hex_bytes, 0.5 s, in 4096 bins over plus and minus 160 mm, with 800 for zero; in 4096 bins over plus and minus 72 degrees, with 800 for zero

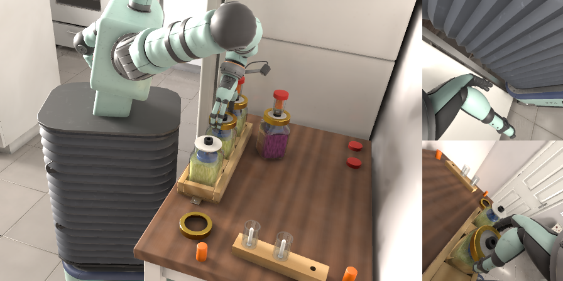R 78 563 967, 0 100 0, -45 0 -89, 72, tips 12 -3 104, 18 81 105, 4 81 105. L -207 1008 1489, 0 100 0, -68 0 73, 81, tips 13 10 103, 18 -89 104, 3 -89 105. Base. Camera 1521, 4 55 84, 100 -8 0

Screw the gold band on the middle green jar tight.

7F281D80E7FE7FDDB75268098588028007C78078027ED7FF800800800800800800000800800800800800800800800800800800800
